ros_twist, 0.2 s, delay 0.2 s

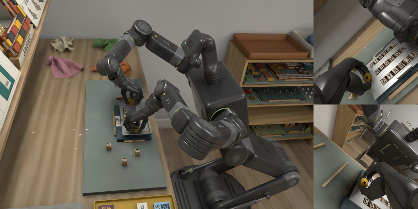R 434 -98 68, 0 -1 -100, -100 -7 0, 19, tips 14 29 124, 24 65 125, 6 63 125, -10 43 56, -22 42 51. L 435 91 68, -1 0 -100, -99 17 1, 20, tips 14 -30 124, 24 -66 125, 7 -64 125, -10 -43 56, -22 -42 51. Base. Camera 593 1049 894, -19 -79 -58, -98 18 8

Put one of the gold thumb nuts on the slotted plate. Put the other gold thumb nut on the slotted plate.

right_twist: {linear: {x: 0.001, y: -0.003, z: -0.001}, angular: {x: 0.00, y: -0.01, z: -2.01}}
right_gripper: {position: 0.005}
right_thumb: {thumb_x: 0.000, thumb_y: 0.000, thumb_z: 0.000}
right_index: {index_x: 0.000, index_y: 0.000, index_z: 0.000}
right_middle: {middle_x: 0.000, middle_y: 0.000, middle_z: 0.000}
right_ring: {ring_x: 0.000, ring_y: 0.000, ring_z: 0.000}
right_little: {little_x: 0.000, little_y: 0.000, little_z: 0.000}
left_twist: {linear: {x: 0.004, y: -0.006, z: 0.001}, angular: {x: 0.00, y: 0.00, z: -1.66}}
left_gripper: {position: 0.005}
left_thumb: {thumb_x: 0.000, thumb_y: -0.005, thumb_z: -0.006}
left_index: {index_x: 0.000, index_y: 0.000, index_z: 0.000}
left_middle: {middle_x: 0.000, middle_y: 0.000, middle_z: 0.000}
left_ring: {ring_x: 0.000, ring_y: 0.000, ring_z: 0.000}
left_little: {little_x: 0.000, little_y: 0.000, little_z: 0.000}
cmd_vel: {linear: {x: 0.000, y: 0.000}, angular: {z: 0.00}}
